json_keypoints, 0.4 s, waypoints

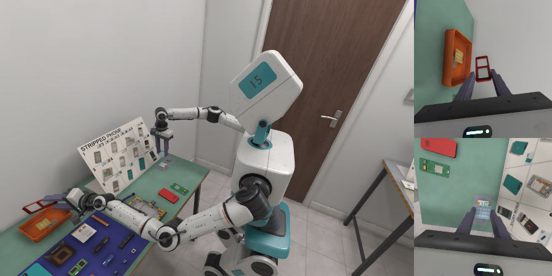R 604 -117 105, 0 0 -100, 99 -11 0, 44. L 832 389 99, 95 19 -27, 23 21 95, 47. Base. Camera 89 710 807, 24 -82 -51, -94 -33 9
{"right": {"points": [603.8, -117.3, 225.0, 571.6, -113.5, 105.1, 635.7, -120.9, 105.0]}, "left": {"points": [718.4, 366.3, 131.1, 839.5, 395.9, 131.2, 824.2, 382.0, 67.1]}, "base": [0.0, 0.0, 0.000]}

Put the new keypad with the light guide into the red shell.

{"right": {"points": [603.7, -117.3, 225.1, 572.9, -113.6, 105.1, 634.3, -120.7, 105.1]}, "left": {"points": [714.9, 370.8, 132.7, 838.3, 380.6, 126.8, 818.4, 398.8, 70.5]}}
